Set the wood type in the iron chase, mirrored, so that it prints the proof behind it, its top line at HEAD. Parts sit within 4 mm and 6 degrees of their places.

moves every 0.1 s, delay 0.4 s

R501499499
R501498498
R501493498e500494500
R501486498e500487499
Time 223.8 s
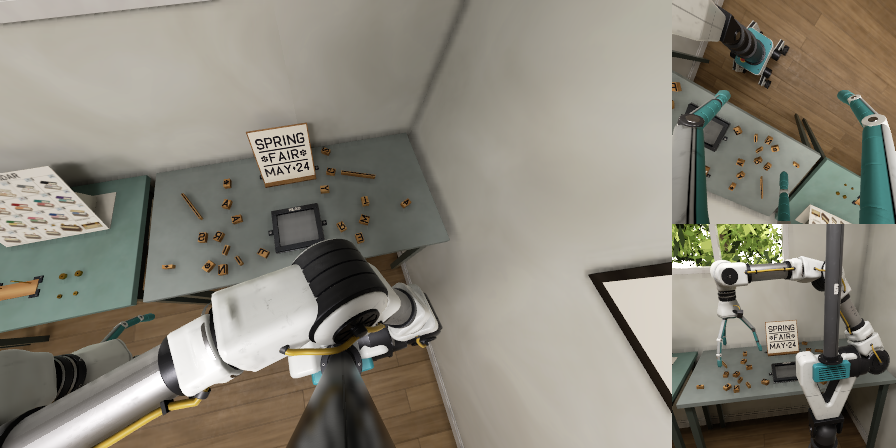C569 R412636226500600500403500476175t500404700i583548700m417548700e499571253

R500479497e500480499
R501473497501500500500e500477499
R500468498e499476500
R500468499e500475500
R501470500e500475500
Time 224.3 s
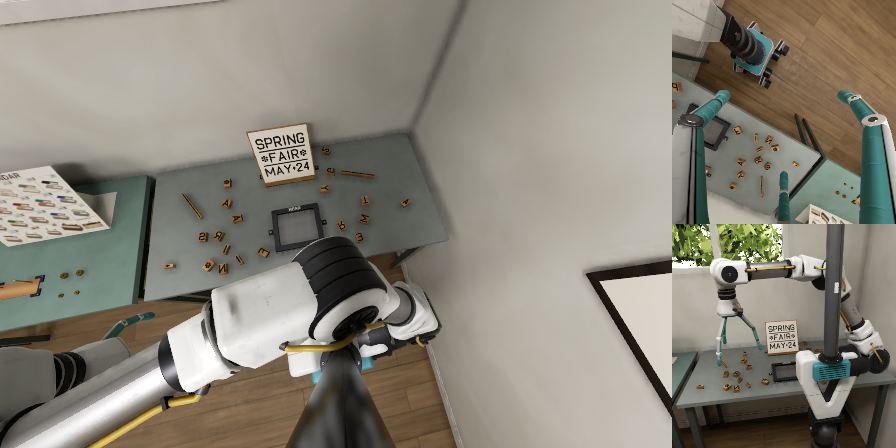C569 R411636228500600500403500476175t500404700i583548700m417548700e498570254

R501474500e501475500
R501474500e501475501
R500473499e500475501
R500472499e500474501
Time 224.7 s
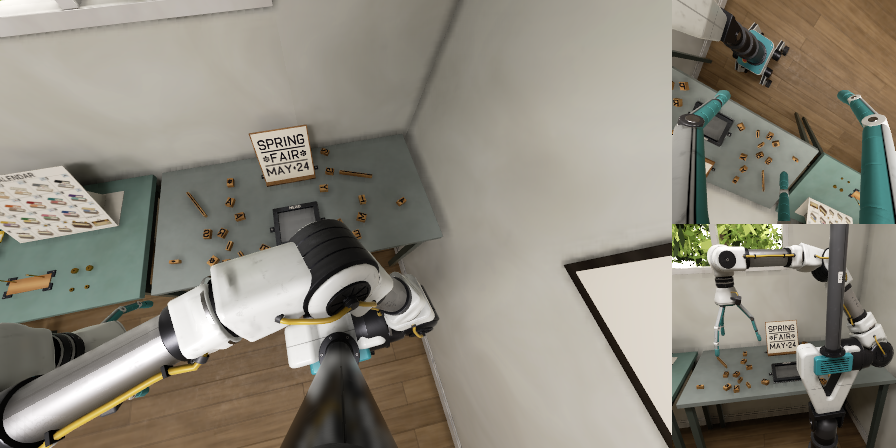C569 R409635234500600500403500476175t500404700i583548700m417548700e496571261

R500472499e500474500
R501473499e501474500
R501474499e501475500
R501475499e501475501
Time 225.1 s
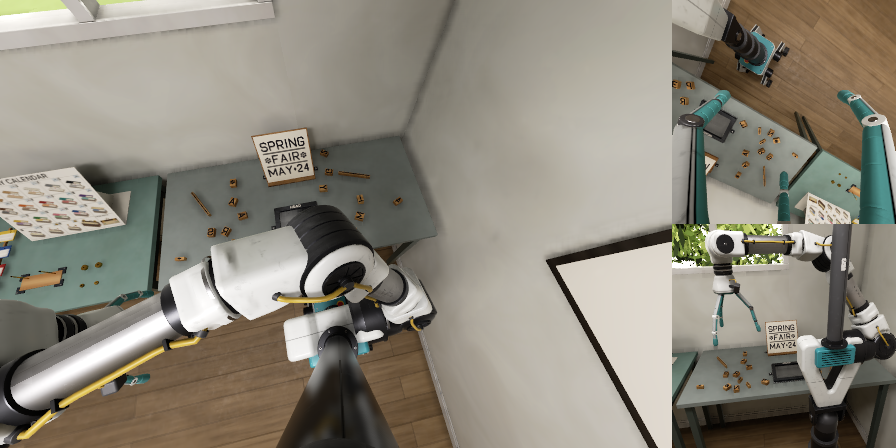C569 R408635239500600500403500476175t500404700i583548700m417548700e495571266

R500474499e500475501
R500474499499500500500e500474501
R500477499e501474501
R501483500e501476501
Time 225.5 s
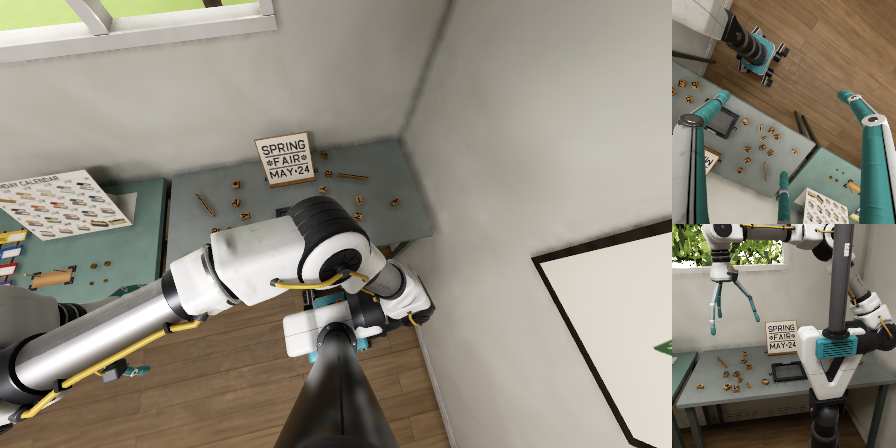C569 R408635242500600500403500476175t500404700i583548700m417548700e494572269

R501490500e501485501
Re500494501
hold
hold
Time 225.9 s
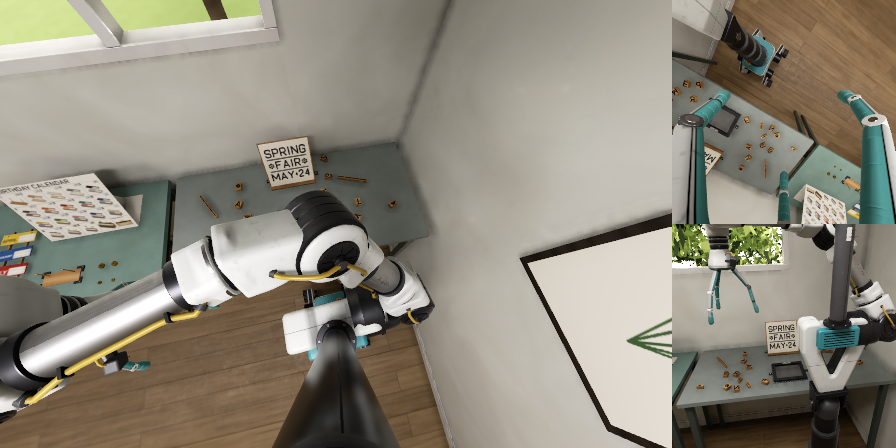C569 R407636244500600500403500476175t500404700i583548700m417548700e494572271

B500501501
B502507504
B505517511
B508528518
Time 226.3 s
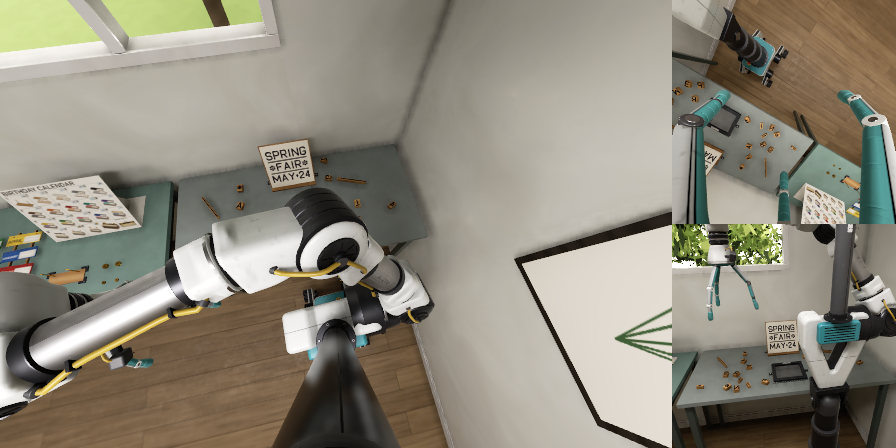C569 R407637245500600499403500476175t500404700i583548700m417548700e494573271

B510537524
B512546529
B514553534
B515558537
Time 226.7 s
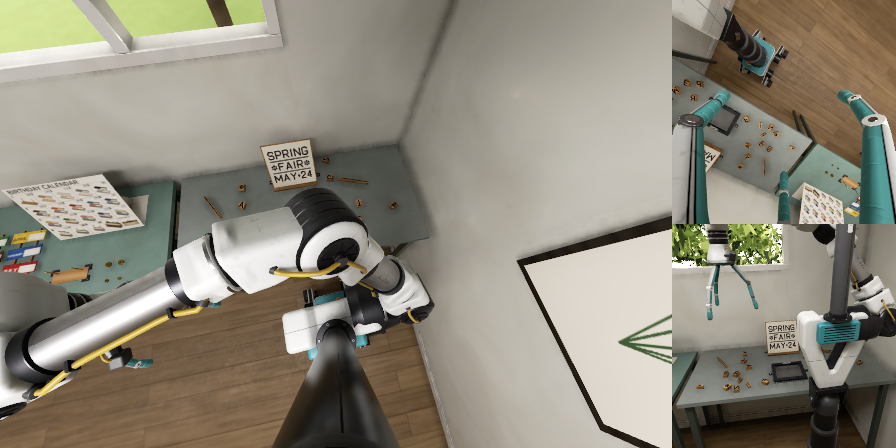C569 R405636244499600499403499476175t500404700i583548700m417548700e487573270

B515561540
B516564542
B516564542
B516562541
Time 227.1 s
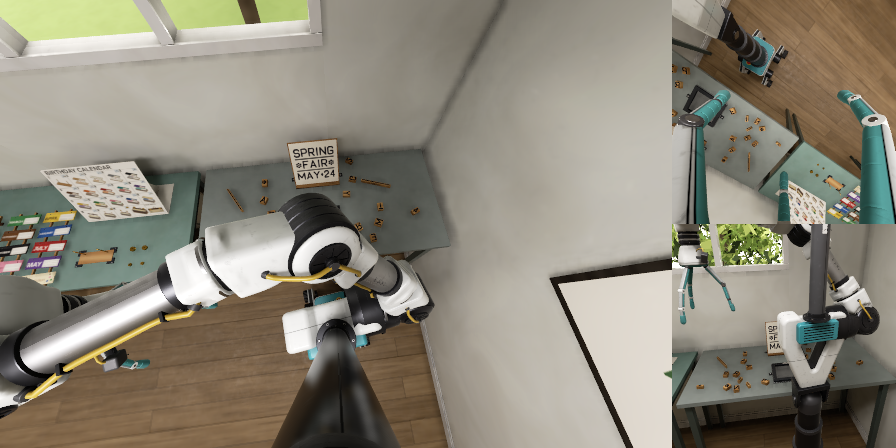C569 R404637244500600500403500476175t500404700i583548700m417548700e485574269

B515559539
B514555535
B513548531
B511540526
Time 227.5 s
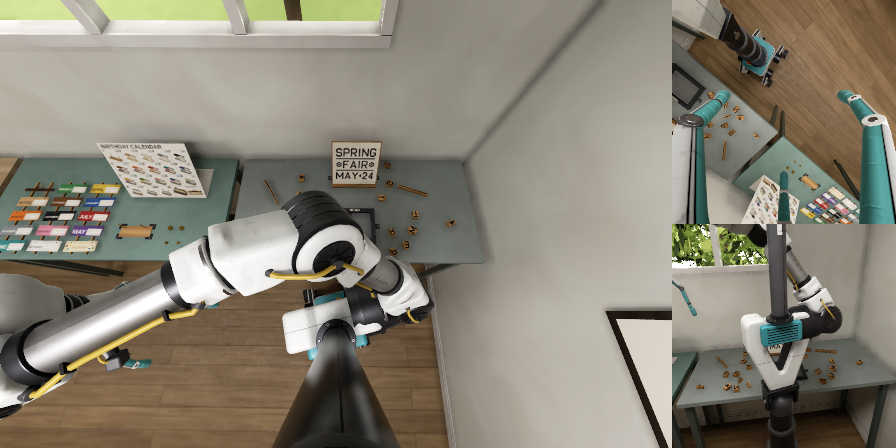C569 R406637244500600500403500476175t500404700i583548700m417548700e489573270

B508531520
B505521514
B503511507
hold
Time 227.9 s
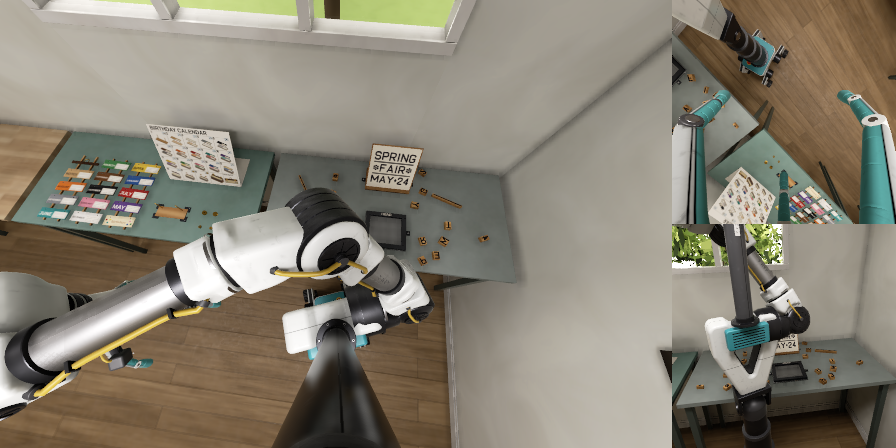C568 R408637245500600500403500476175t500404700i583548700m417548700e494573272

hold
hold
hold
hold
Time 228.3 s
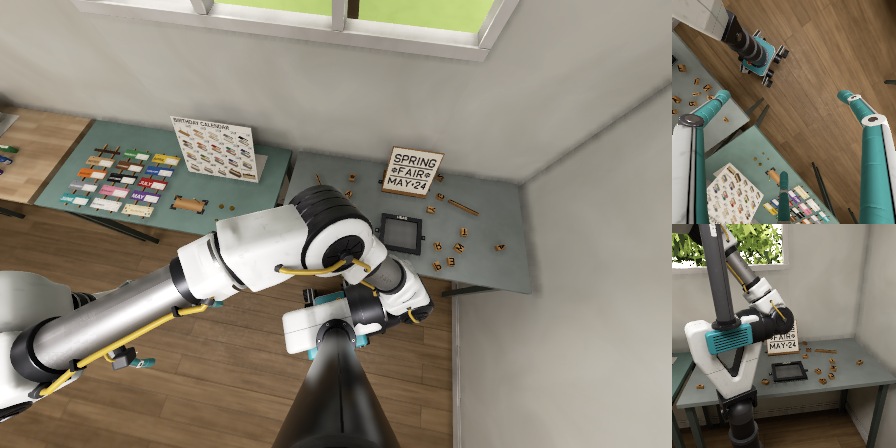C568 R410637245500600500403500476175t500404700i583548700m417548700e500572273

hold
hold
hold
hold
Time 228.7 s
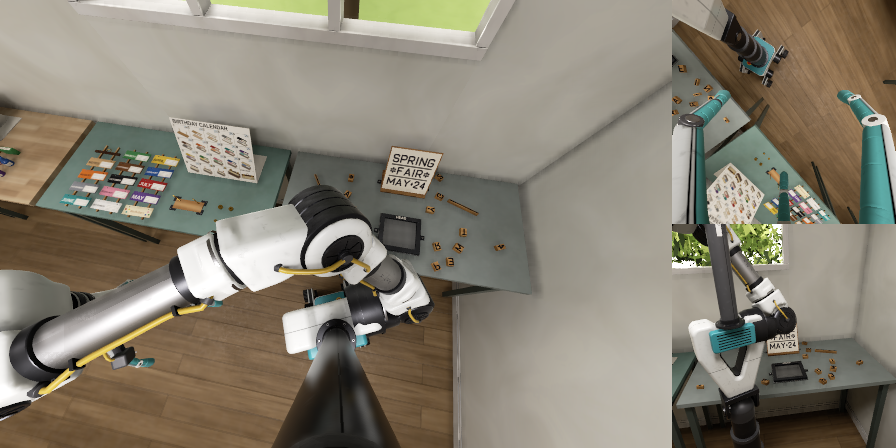C569 R407636245500600499403499476175t500404700i583548700m417548700e494573271

R501499499
hold
hold
hold
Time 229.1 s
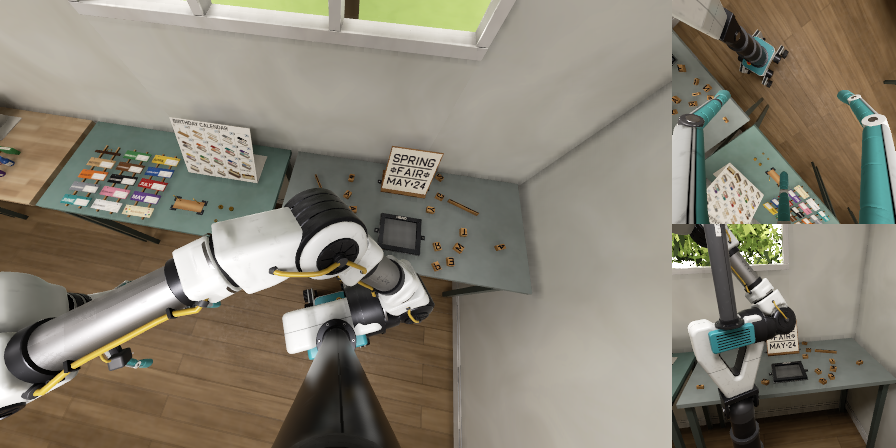C569 R407637245500600499403500476175t500404700i583548700m417548700e494573271

hold
hold
hold
hold
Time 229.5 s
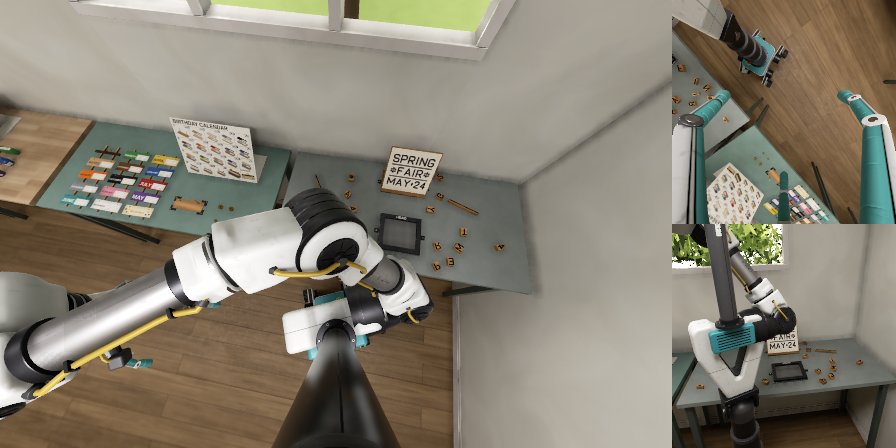C569 R407637245500600500403500476175t500404700i583548700m417548700e494573271

hold
R502500500
R504505504500497500500t500506500i495497500m505497500e501502513
R507511510500493500500t500512500i490494500m510494500e501506528
R512521519500488500500t500512500i490494500m510494500e502512548
R517529528500483500500t500511500i491495500m509495500e507514555
R522539537500478500500t500511500i490495500m510495500e514515558
R526545543500474500500t500511500i491495500m509495500e520517558
R528550545500472500500t500511500i491495500m509494500e522520558
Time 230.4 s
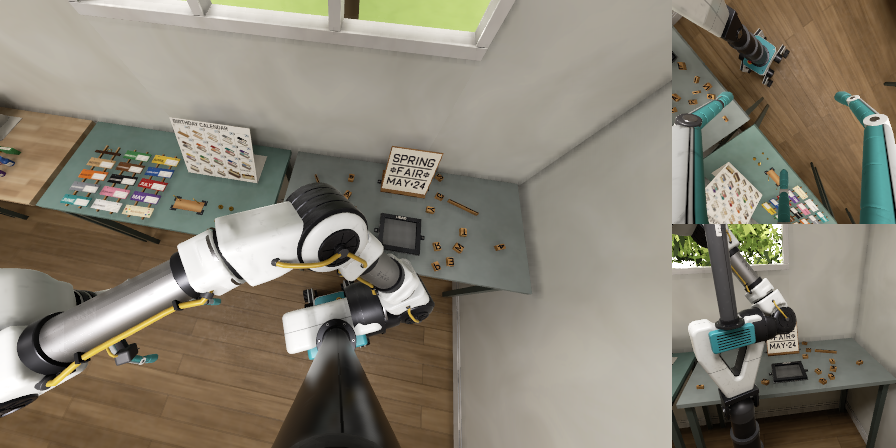C568 R408639247500600500404500471160t500414700i575543700m425543700e494575280

R529551546500471500500t500511500i491494500m509494500e523523556
R528551546500471500500t500511500i491494500m510494500e523526554
R528551546501471500500t500511500i490494500m510495500e524529551
R528551546501471500500t500511500i490495500m510495500e524533549
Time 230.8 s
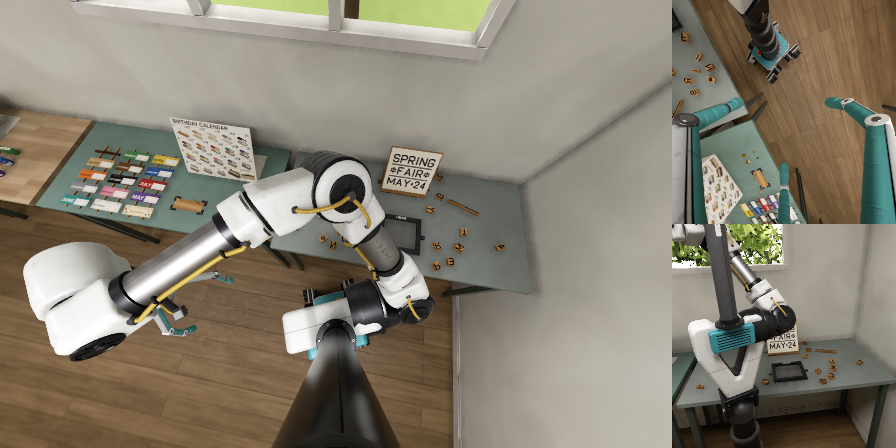C569 R416653261500600499416500446132t500428700i563537700m437537700e500581301

R528551546501472500500t500511500i490495500m510494500e526535546
R527551546500472500500t500512500i490494500m510494500e527537543
R527551546500471500500t500512491i490494497m510494496e529538540
R527551546501471500500t500512480i490494487m510494485
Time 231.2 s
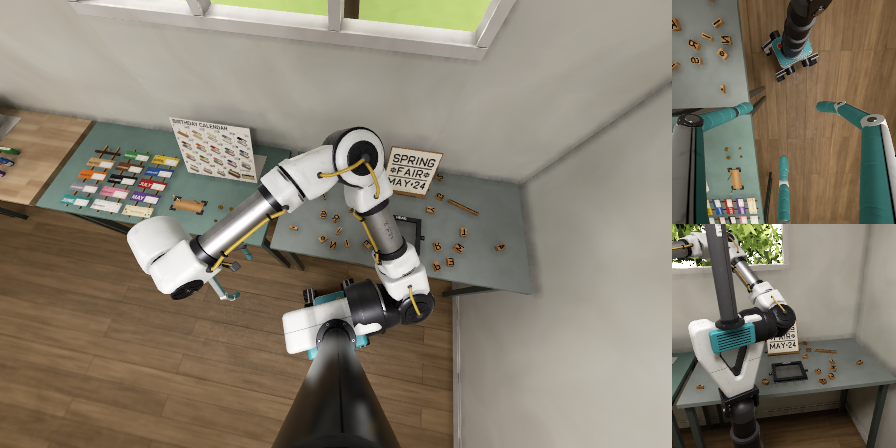C569 R425672277500600499441499419103t500443700i551529700m450529700e508591319

R527551546501471500500t500505488i491495481
R527551546501471500500t500502491i496498487m504498487
R527552546501471500500t500503498i498499501m503498499e533540526
R527552546501471500500t500511494i491494501m511494498e534538522
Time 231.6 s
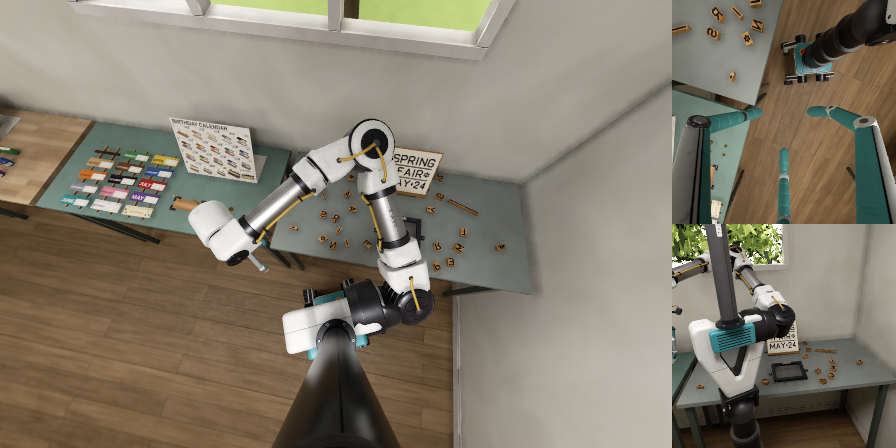C569 R435691294500600499473499404070t500460694i537521697m464521697e519604334

R527551546501472500500t500500499i500500497m500500497e534537518
R526551546501472500500i503502494e535538516
R526551546501471500500t500494501e534537513
R526551546501471500500i502501499e532536510
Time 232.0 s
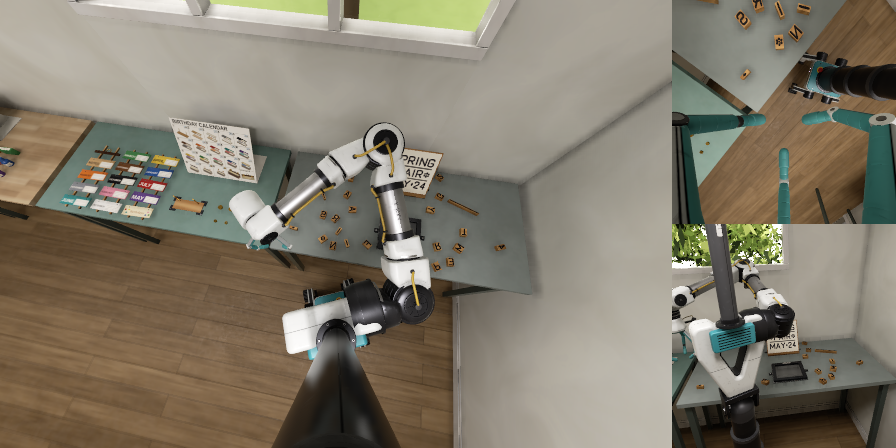C569 R445710311500600499508499400055t500467681i530517685m471517684e530619344

R527551546501471500500e530533507
R527551547501471500500
R527551547501471500500
R527551547501471500500
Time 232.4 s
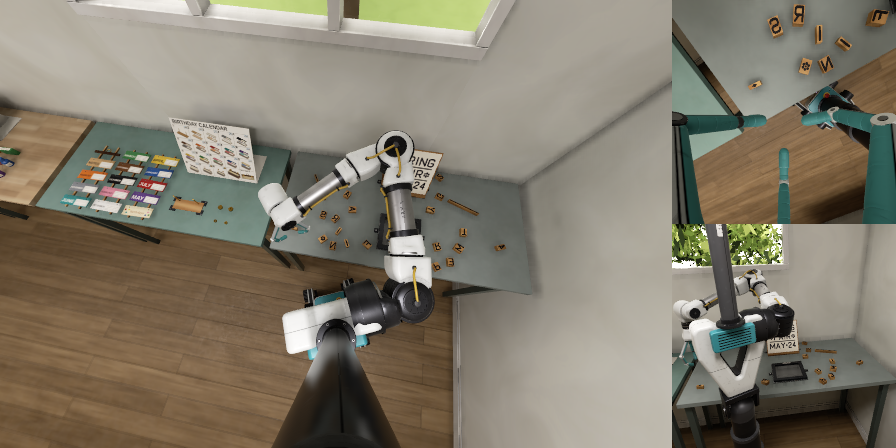C569 R454728328500600499543499410057t500465680i530518680m470517680e541633349

R526550546501472501500
R525546542501474501500
R522541537501476500500e512520499
R517532530501481500500
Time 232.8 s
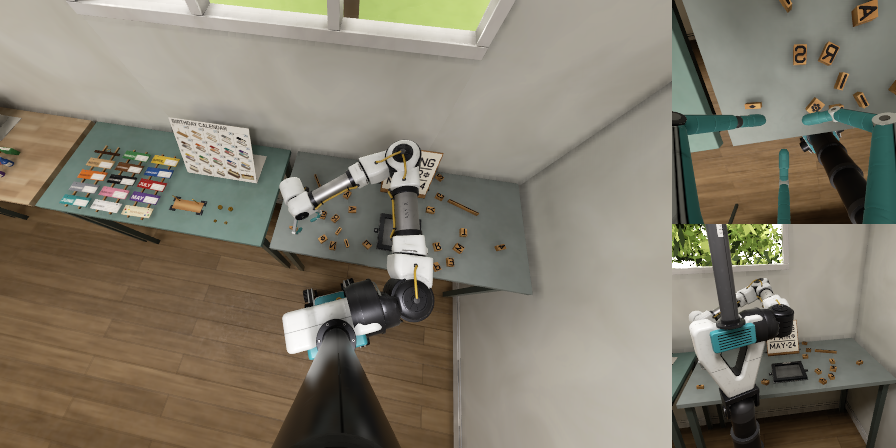C569 R464746346500600499572499430057t500465680i530517680m470517680e550644350

R512524523501485500500
R508517514501490500500
R505509508501494500500
R502503503
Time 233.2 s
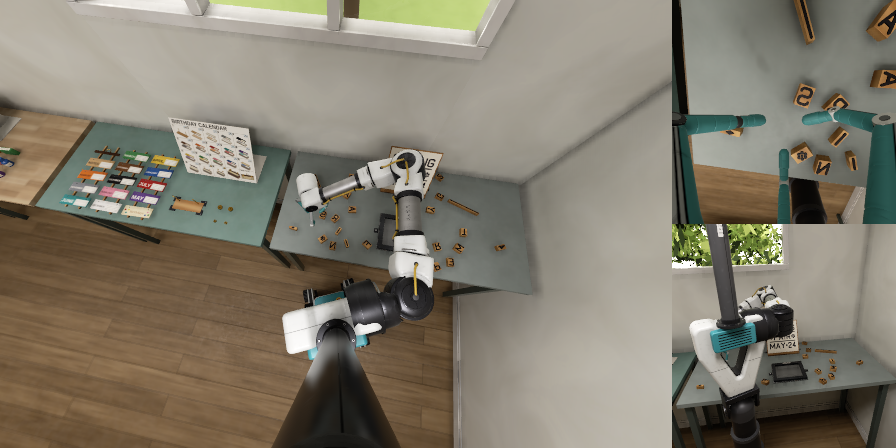C569 R472764361500600499590499456057t500465680i530517680m470517680e555653350

hold
hold
hold
hold
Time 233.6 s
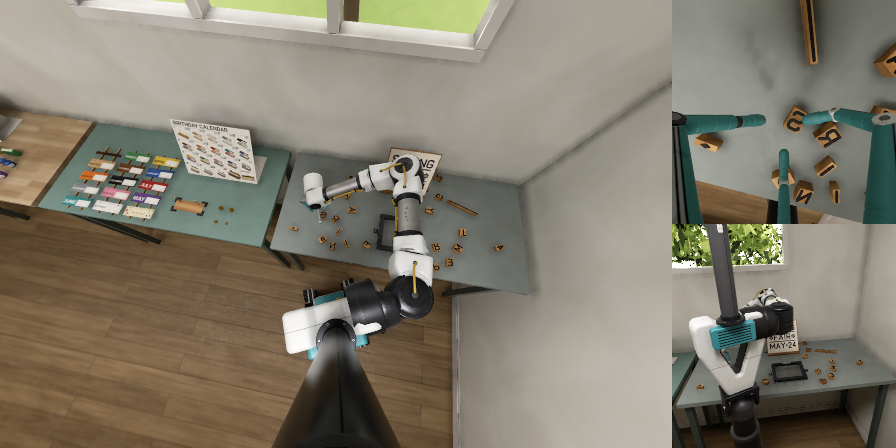C569 R475771366500600500594500467057t500465680i530517680m470517680e555657350

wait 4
R498498498
R497498497
hold
hold
hold
R502509502500499500500
